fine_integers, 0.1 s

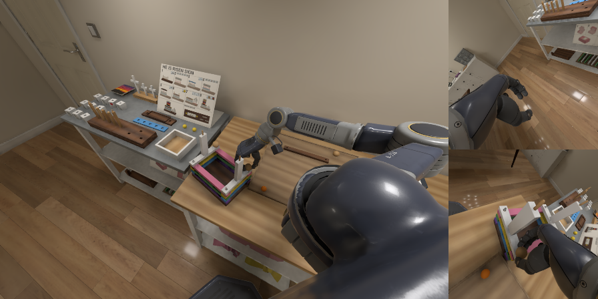R 387 -360 120, -13 -10 -99, 59 79 -15, 22, tips 15 28 124, 24 64 125, 7 66 125, -10 40 64, -21 39 59. L 386 410 251, 0 0 -100, -99 -17 0, 32, tips 15 -23 124, 23 -70 125, 7 -70 125, -10 -40 66, -22 -39 59. Base. Head -34 46. Camera 99 -46 651, 57 -39 -72, -56 -83 0
38680,-36047,12018,-9638,-28902,2027,2200,1509,2796,12416,2405,6386,12541,677,6607,12537,-967,4022,6448,-2125,3918,5862,38608,40983,25066,-24038,20220,-14,3168,1510,-2346,12447,2334,-6984,12503,651,-7044,12506,-985,-4015,6583,-2170,-3909,5925,0,0,0,-6001,8044

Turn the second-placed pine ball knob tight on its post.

38630,-36110,12035,-13743,-27808,2565,700,1532,3707,12197,2319,6043,12398,652,6067,12326,-967,4021,6159,-2049,3985,5629,38564,40989,25081,-24041,20223,-5,3221,1515,-2320,12430,2333,-6989,12501,645,-7073,12516,-989,-4008,6585,-2101,-3890,5842,1,-4,1,-5994,8041
